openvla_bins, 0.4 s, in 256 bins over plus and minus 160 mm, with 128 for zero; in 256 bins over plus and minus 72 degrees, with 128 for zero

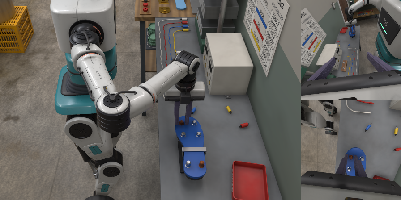R 113 74 1176, 0 73 68, 100 -1 1, 25. L 23 -468 1364, 24 97 -7, -97 23 -8, 128. Base. Camera 956, 0 -73 -69

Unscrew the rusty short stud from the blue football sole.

128 128 128 129 190 187 50 128 128 128 128 128 128 255 128 128 128
